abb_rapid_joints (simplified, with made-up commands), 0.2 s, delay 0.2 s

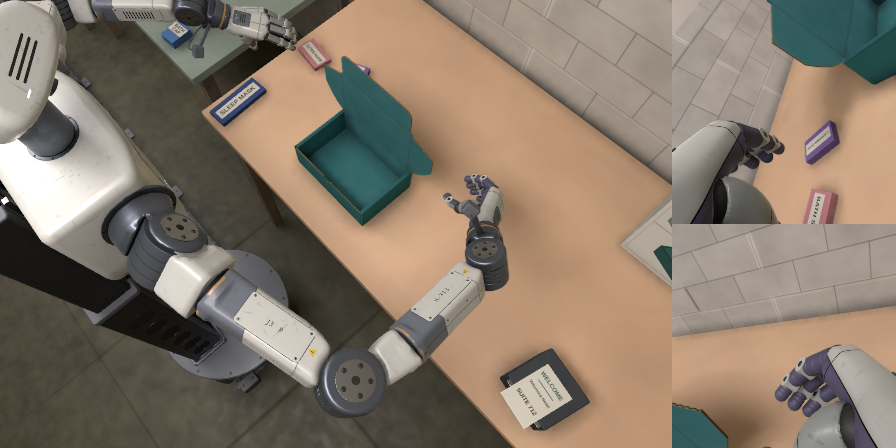R joints 42 74 -53 80 -40 40 173, 584 -398 986, 7 80 -59, 100 -9 0, 42, tips 15 19 124, 21 75 125, 4 75 125, -13 76 121, -28 78 109. L joints 43 65 -58 112 62 -29 -15, 560 221 940, 43 -5 -90, -52 80 -29, 96, tips 15 11 123, 21 -104 124, 4 -105 125, -13 -106 121, -28 -103 103. Torso joints 730. Camera 140 -618 1933, 20 33 -92, 75 -66 -7
T_ROB_R: MoveAbsJ [41.9,74.1,-52.9,79.7,-40.4,40.0,172.5], v10, fine, tool0;
T_ROB_R: g_MoveTo 41.6;
T_ROB_R: Set_thumb [14.6,18.6,124.4];
T_ROB_R: Set_index [20.9,75.4,125.0];
T_ROB_R: Set_middle [3.7,75.2,125.1];
T_ROB_R: Set_ring [-12.6,76.0,121.4];
T_ROB_R: Set_little [-27.9,78.2,109.4];
T_ROB_L: MoveAbsJ [42.6,64.7,-57.6,112.1,62.1,-29.4,-14.5], v10, fine, tool0;
T_ROB_L: g_MoveTo 96.0;
T_ROB_L: Set_thumb [15.1,10.9,123.2];
T_ROB_L: Set_index [21.4,-104.0,124.5];
T_ROB_L: Set_middle [4.1,-104.7,125.4];
T_ROB_L: Set_ring [-12.8,-105.5,121.2];
T_ROB_L: Set_little [-27.8,-103.1,103.0];
Set_torso [730.1];

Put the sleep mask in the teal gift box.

T_ROB_R: MoveAbsJ [41.9,74.1,-52.9,79.8,-40.4,40.0,172.6], v10, fine, tool0;
T_ROB_R: g_MoveTo 42.1;
T_ROB_R: Set_index [20.9,75.2,125.0];
T_ROB_R: Set_middle [3.7,75.2,124.8];
T_ROB_L: MoveAbsJ [44.5,67.7,-60.3,111.8,84.2,-45.4,-38.3], v200, fine, tool0;
T_ROB_L: Set_thumb [15.1,10.4,123.5];
T_ROB_L: Set_index [21.3,-104.1,124.4];
T_ROB_L: Set_middle [4.2,-105.0,125.7];
T_ROB_L: Set_ring [-12.8,-105.7,121.2];
T_ROB_L: Set_little [-27.7,-102.7,103.3];
